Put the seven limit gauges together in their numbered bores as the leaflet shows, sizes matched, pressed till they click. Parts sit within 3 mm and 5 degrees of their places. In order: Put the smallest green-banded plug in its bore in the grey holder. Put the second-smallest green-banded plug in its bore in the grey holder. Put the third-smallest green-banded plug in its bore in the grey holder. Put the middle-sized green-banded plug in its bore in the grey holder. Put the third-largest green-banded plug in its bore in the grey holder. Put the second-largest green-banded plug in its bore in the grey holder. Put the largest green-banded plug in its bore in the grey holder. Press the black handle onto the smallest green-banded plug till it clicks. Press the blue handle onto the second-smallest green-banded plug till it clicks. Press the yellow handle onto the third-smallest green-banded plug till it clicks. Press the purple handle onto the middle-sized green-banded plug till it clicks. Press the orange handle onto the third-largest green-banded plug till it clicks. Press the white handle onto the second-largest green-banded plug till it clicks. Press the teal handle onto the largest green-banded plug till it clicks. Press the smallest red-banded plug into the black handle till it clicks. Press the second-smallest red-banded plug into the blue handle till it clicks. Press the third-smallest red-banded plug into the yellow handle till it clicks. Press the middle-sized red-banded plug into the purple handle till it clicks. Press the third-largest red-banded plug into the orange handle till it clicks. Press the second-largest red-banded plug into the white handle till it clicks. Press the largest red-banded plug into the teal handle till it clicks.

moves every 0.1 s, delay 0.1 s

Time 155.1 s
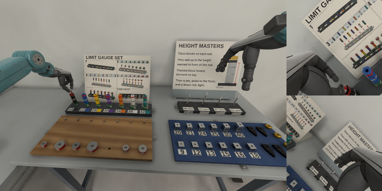C536 R572544330500600500497500600096t515488623i521606624m504606625e620544279 L402589385500600500493500400005t515468624i516437625m506457574e401546289

Lt500496500i500505500
L500501500t500496500i500505500
Lt500496500i501505500
Lt500496500i501505500
Lt500496500i501505500
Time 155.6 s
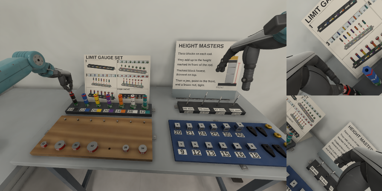C536 R572544330500600500497500600096t515488623i521606624m504606625e619544279 L402589385500600500493500400000t516462624i516444626m506457574e401546289

Lt499496500i500505500
L500501500t500497499i500504499
L500502500t500492497i501509497m500500498
L500505499t500495498i501505498m500500497
L499508499m500500497
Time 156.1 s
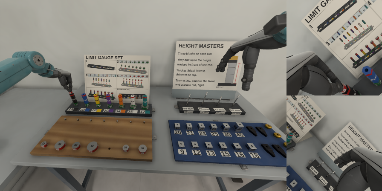C536 R572544330500600500497500600096t515488623i521606624m504606625e619544279 L402589385500600500493501400000t515459624i517448626m506457573e401546289

L498511499t501491497i502509497m500500497
L497514499t501486495i502514495m500500497
L497516499m500500497
L496517499m500500497
L497516499m500500497
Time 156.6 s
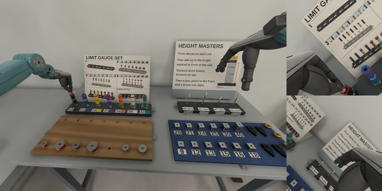C536 R571544330500600500497500600096t515488623i521606624m504606625e619544279 L402591385501600502493502400000t515458624i516448626m506457568e400548289

L497516499m500500497
L497513500m500500497
L498508500
L499502501m500499498
L500496501e502493501
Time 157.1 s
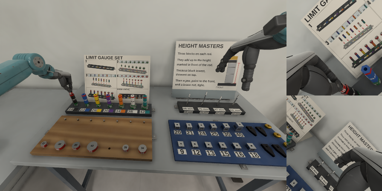C536 R572544330500600500497500600096t515488623i521606624m504606625e619544279 L402590385501600501493501400000t515458624i516448626m506457564e400547289

L500493501m500499499
Lm500499499
hold
hold
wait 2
L500498493t502490497i502510496m500500501
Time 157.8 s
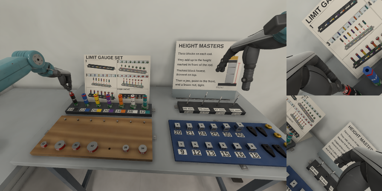C536 R572544330500600500497500600096t515488623i521606624m504606625e620544279 L402589385500600500493500400000t515458624i517449626m506455563e401545289

L499496485t501503500i500496500m500501505
L497496475t501519500i499481501m500499507
L498500467t500523500i498476501m500501509
L498507458i499480500m500501507
L498514452
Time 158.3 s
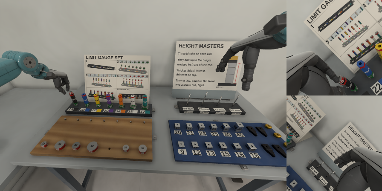C536 R572544330500600500497500600096t515488623i521606624m504606625e620544278 L402587375500600501493501400012t516471624i516434626m506455569e389545280

L497519450i500497499e468504456
L497521450m500500501e473503456
L498521451
L497522450i500501500
L497521450
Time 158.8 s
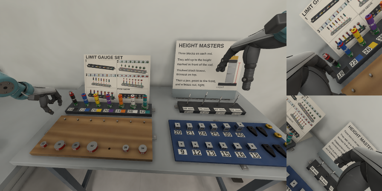C536 R572544330500600500497500600096t515488623i521606624m504606625e619544279 L400596350500600501493501400026t515482624i515424625m506457574e373548257

L497521452
L498519456
L498517461
L499513469
L499510478
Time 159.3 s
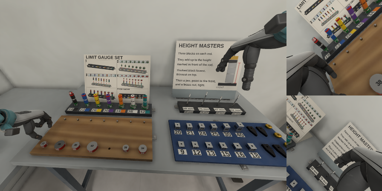C536 R572544330500600500497500600096t515488623i521606624m504606625e619544279 L399606326500600501493501400026t515482624i515425626m506457574e367549235

L499506488
hold
hold
hold
hold
L500506500t500497500i500503500
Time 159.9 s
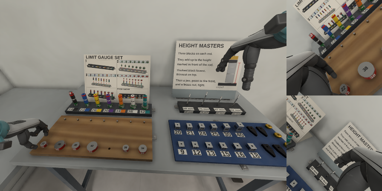C536 R572544330500600500497500600096t515488623i521606624m504606625e619544279 L398609320500600500493500400026t515482624i515425626m506457574e366548230

L500512500t500495500i500505500
L500514500i500505500
L500512500t500496500i500505500
L500509500t500496500i500506500
L500506500i500506500
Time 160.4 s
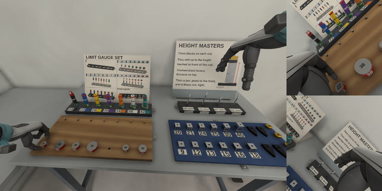C536 R572544330500600500497500600096t515488623i521606624m504606625e619544279 L398614320500600500493500400019t515477624i515430626m506457574e366549231

Lt500496500i500506500
L500501500t500496500i500506500
Lt500496500i500506500
Lt500496500
Lt500498499i501504498
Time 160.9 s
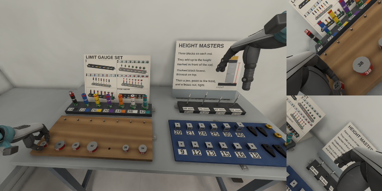C536 R572544330500600500497500600096t515488623i521606624m504606625e619544279 L398615320500600500493500400010t515472624i515438626m506456574e366549231

Lt501493498i502509497m500500498
Lt501488496i502513495m500500497
L500499500t501487497
L500493500t501487497i502513496m500500497
L501486502m500500497
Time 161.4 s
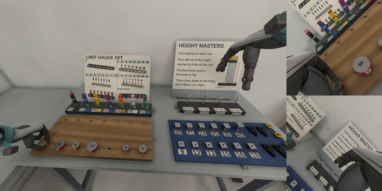C536 R572544330500600500497500600096t515488623i521606624m504606625e619544279 L398615320500600500493500400008t515471624i516440625m507456572e366549231

L503481510m500500497
L507479520m500500497
L511479533
L514481541m500500497e508499543
L515481545
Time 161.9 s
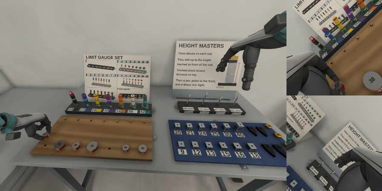C536 R572544330500600500497500600096t515488623i521606624m504606625e619544279 L401606328500600500493500400008t515471624i516440625m507456568e367549238

L515481545m500500497
L515482545
L514481546
L515482545m500499498
L515481545e526492542
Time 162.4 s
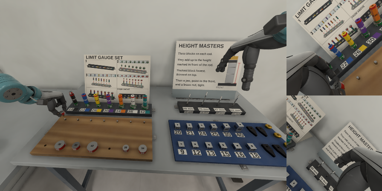C536 R572544330500600500497500600096t515488623i521606624m504606625e620544279 L409597351501600500493500400008t515471624i516440626m507456564e375548261

L515481545e529490540
L514482545
L513486542
L512490537
L509497528
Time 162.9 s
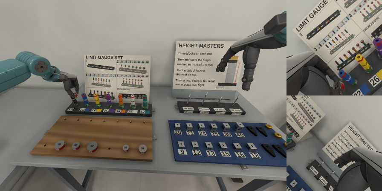C536 R572544330500600500497500600096t515488623i521606624m504606625e619544279 L417588374501600500493500400009t515471624i516440626m507455563e392545282

L506504520
L503505511
hold
hold
hold
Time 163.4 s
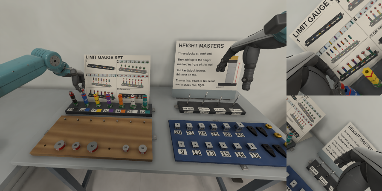C536 R572544330500600500497500600096t515488623i521606624m504606625e619544278 L420588384500600500493500400009t515471624i516440626m507455563e402545289

hold
Lt502487497i501512496
hold
L500503500
L500506501
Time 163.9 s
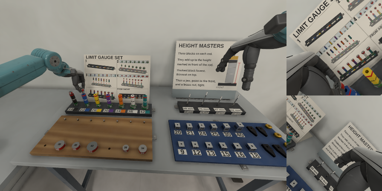C536 R572544330500600500497500600096t515488623i521606624m504606625e619544279 L420588384500600500493500400009t516471624i516440625m507455563e401545289

L500507501
L500506501
L500505500
L500505500
hold
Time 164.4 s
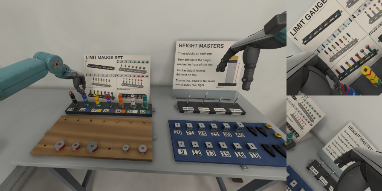C536 R572544330500600500497500600096t515488623i521606624m504606625e619544279 L420591384500600500493500400009t516471624i516440625m507455563e402547289

hold
hold
L500506500t502482494i503517493
L499510499t502481494i503518493
L499512499
L498512499t502481494
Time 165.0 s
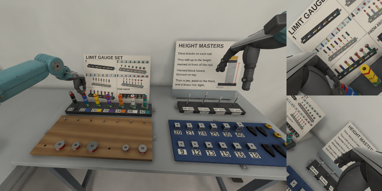C536 R572544330500600500497500600096t515488623i521606624m504606625e619544279 L420593384500600501493501400008t516471624i516441625m507455563e401547289

L498513499
L498513499
L498513499
L498511500
L499504500
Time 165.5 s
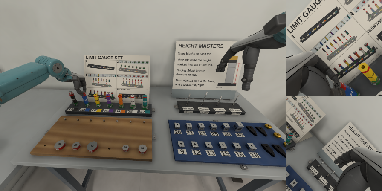C536 R572544330500600500497500600096t515488623i521606624m504606625e619544279 L420594384501600501493501400008t516471624i516440625m507455563e401548289

L500498501
L501495501
L501493500
L501493500
L500496500
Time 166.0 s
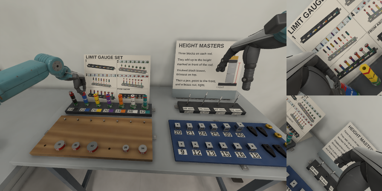C536 R572544330500600500497500600096t515488623i521606624m504606625e619544279 L420592384500600500493500400008t516471624i516440625m507455563e401548289

hold
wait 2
L500502500t501483495i503517494
L500505500t501484495i503515494
L500505500t501485496i503514495
Lt501486496i502514495
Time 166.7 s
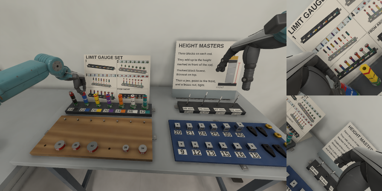C536 R572544330500600500497500600096t515488623i521606624m504606625e619544279 L420593384500600500493500400008t516471624i516440625m507455563e401548289

hold
L500499500t501487496i501513495
Li502513496
hold
Lt501493498i501506498
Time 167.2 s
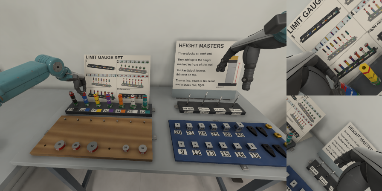C536 R572544330500600500497500600096t515488623i521606624m504606625e620544278 L420593384500600500493500400008t516471624i516440625m507455563e401548289

Lt500501500i500501500
Li500499500
Lt500502500i500499500
Lt500502500i500498499
Lt500502500i500498500
Lt500508500i500490500m500501504
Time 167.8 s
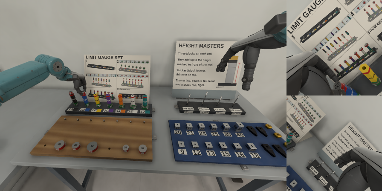C536 R572544330500600500497500600096t515488623i521606624m504606625e619544279 L420593384500600500493500400012t515474624i516438626m507455563e401548289

Lt500511500i500486500
Lt500509500m500501508
Lt500504500m500501507
Lm499500506
Lm499500504
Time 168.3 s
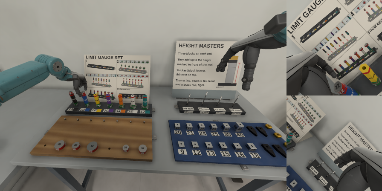C536 R572544330500600500497500600096t515488623i521606624m504606625e619544279 L420593384500600500493500400029t515484624i516424625m507457570e401548289

Lt500499500
Lm500500501
L500496499
L500490499e499491499
L505486494
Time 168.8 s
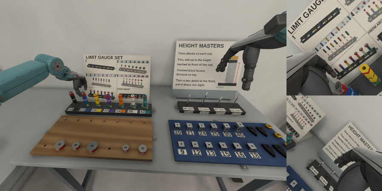C536 R572544330500600500497500600096t515488623i521606624m504606625e619544278 L420592384500600500493500400028t515483624i516423625m506457574e401548289

L514486486
L523493476
L531503469
L535510464
L536513463
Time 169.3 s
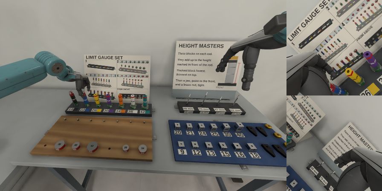C536 R572544330500600500497500600096t515488623i521606624m504606625e620544279 L431589373500600501493501400028t515483624i516423625m506457574e395545285

L536513463
L536513463
L536512463e498501498
L535513463e501500501
L536513463
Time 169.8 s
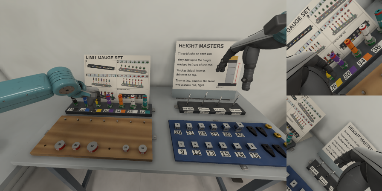C536 R572544330500600500497500600096t515488623i521606624m504606625e620544279 L449596353500600501494501400028t515483624i516423625m506457574e391547281

L536513463
L536512463
L536513463
L536513464
L536513463e522506516
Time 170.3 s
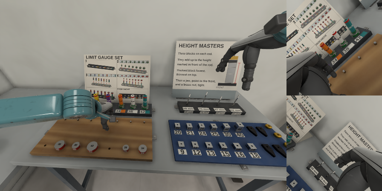C536 R572544330500600500497500600096t515488623i521606624m504606625e619544279 L468603333500600501493501400028t515483624i516423625m506457574e395549284

L534512465
L531510468
L526509474
L520507480
L512505487
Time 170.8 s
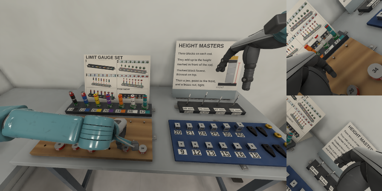C536 R572544330500600500497500600096t515488623i521606624m504606625e619544279 L483608317500600501493501400028t515483624i516423625m506457574e407554292

L505503494
hold
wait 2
L500499500
L500503500t500495500i500504500
L500509500
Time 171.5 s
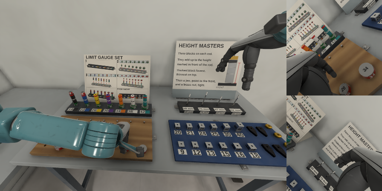C536 R572544330500600500497500600096t515488623i521606624m504606625e619544279 L485609314500600500493500400028t515483624i516423625m506457574e410555293

L500514500i500504500
L500513500t500496500i500504500
L500511500i500504500e501503500
L500507500t500497500i500504500
L500503500t499496500i499504500
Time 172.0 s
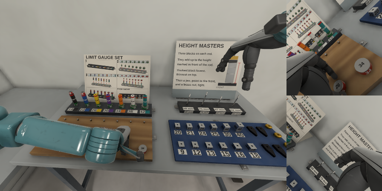C536 R572544330500600500497500600096t515488623i521606624m504606625e619544279 L485615314500600500493500400018t516477624i516430625m506457574e410558293

Li499504500
L500501500t500496500i500504500
Lt500496500i500505500
Lt500501500i500505500
Li500505500
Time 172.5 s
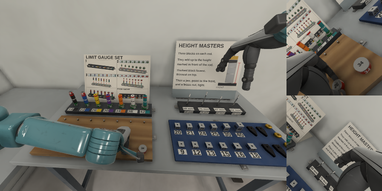C536 R572544330500600500497500600096t515488623i521606624m504606625e619544279 L486615314500600500493500400012t515473625i515435626m506457574e411558293

Lt500495499i500504499
Lt501488497i501507497m500500497
L500496500t502484496i502511496
L500489500m500500497
L496483506t501487497m500500497
L489481515m500500497
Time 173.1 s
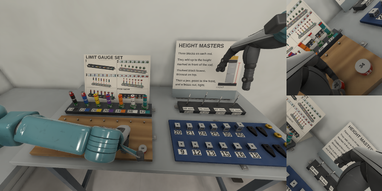C536 R572544330500600500497500600096t515488623i521606624m504606625e619544279 L485613314500600500493500400010t515472624i516436625m506457571e410557293

L482481525m500500497
L475482534
L471484540m500500497e479485488
L469484542
L469484542
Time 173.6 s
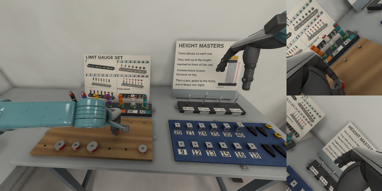C536 R572544330500600500497500600096t515488623i521606624m504606625e619544279 L474604330500600500493500400010t515472624i516436625m506456567e402551289

L470484542m500500497
L470484542
L470484541
L469484541m500499499e499491499
L469484541
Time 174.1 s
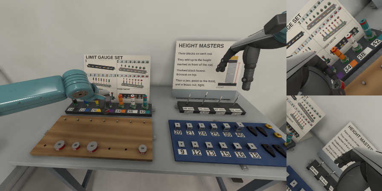C536 R572544330500600500497500600096t515488623i521606624m504606625e619544279 L458595352500600500493500400010t515471624i516436625m506456563e396547286

L470484541
L471485541
L472486540
L473488536
L478494530
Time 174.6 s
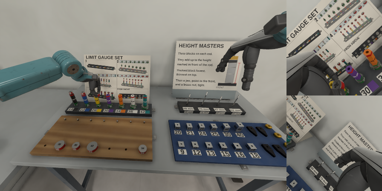C536 R572544330500600500497500600096t515488623i521606624m504606625e619544278 L443588374501600500493500400011t515471624i516436625m506456563e400544288

L484501522
L491505514
L496503506
hold
hold
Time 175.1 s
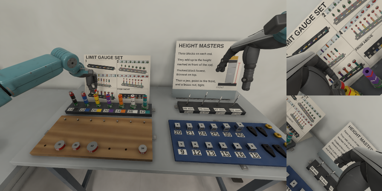C536 R572544330500600500497500600096t515488623i521606624m504606625e620544278 L437588382500600500493500400011t515471624i516436625m506456563e406545292

hold
L500503499
L499507499
L499508499
L500507500
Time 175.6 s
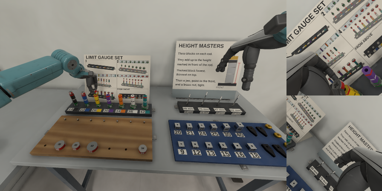C536 R572544330500600500497500600096t515488623i521606624m504606625e619544279 L437590382500600500493500400011t515471624i516436625m506456563e405546292

L501505500
L501505500
L500504500
hold
hold
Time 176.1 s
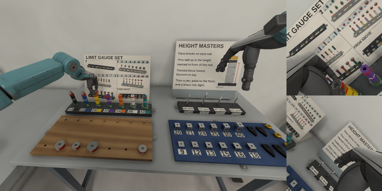C536 R572544330500600500497500600096t515488623i521606624m504606625e619544279 L437591382500600501493501400010t515471624i516436625m506456563e405547292

L499506500t502483495i502517495e500498501
L499510500t502481494i503518494
L499512499
L498513499t502481494
L498514499
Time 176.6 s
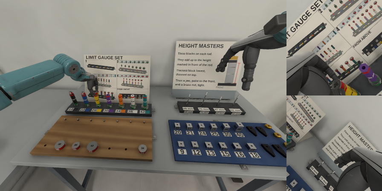C536 R572544330500600500497500600096t515488623i521606624m504606625e619544279 L437593382500600501493501400010t515471624i516437625m506456563e405547292

L498514499
hold
hold
L499505500
L500499501
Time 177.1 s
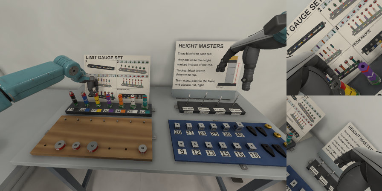C536 R572544330500600500497500600096t515488623i521606624m504606625e619544279 L437594382501600501493501400010t515471624i517436625m506455563e405547292

L500496501
L500493500
hold
hold
hold
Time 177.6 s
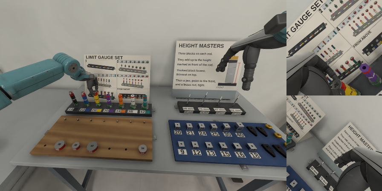C536 R572544330500600500497500600096t515488623i521606624m504606625e619544279 L437592382500600500493500400010t515471624i517436625m506455563e405546291

hold
L500502500t503483495i501517494
L500505500t503484496i501516495
Lt503485496i501515495
Lt502485496i502514496
Lt501486496i502513496
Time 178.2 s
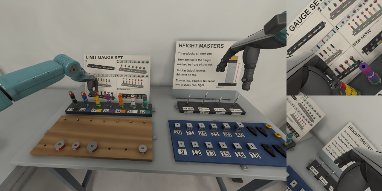C536 R572544330500600500497500600096t515488623i521606624m504606625e619544279 L437594382500600500493500400010t516471624i515436625m506456563e405547291

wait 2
Lt500493498i501507498
Lt501500500i500501500
Lt500501500i500499500
Lt500501500i500498500
Lt500502500i500498500
Lt500503500i500497500
Lt499508500i500492500m500500503
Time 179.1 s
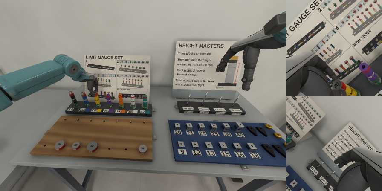C536 R572544330500600500497500600096t515488623i521606624m504606625e619544279 L437594382500600500493500400014t516474624i515433625m506455563e405547291

Lt499511500i500488500m500502507
Lm500502508
Lm500501507
Lm500499505
hold
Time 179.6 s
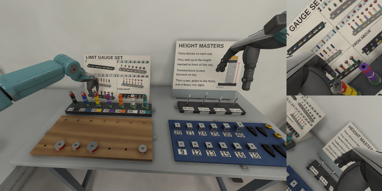C536 R572544330500600500497500600096t515488623i521606624m504606625e619544279 L437594382500600500493500400030t515485624i515421626m506457572e405547291

hold
Lm500500501
L500496500
L500489499
L500485491
L499485478
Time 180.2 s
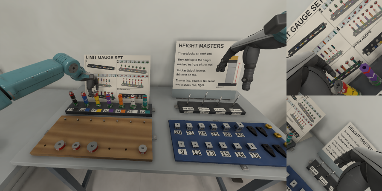C536 R572544330500600500497500600096t515488623i521606624m504606625e619544278 L437592382500600500493500400032t515486624i515421626m506457574e405546291

L498491465
L497500453e464497472
L497510447e464500469
L497518446e467504467
L497522447
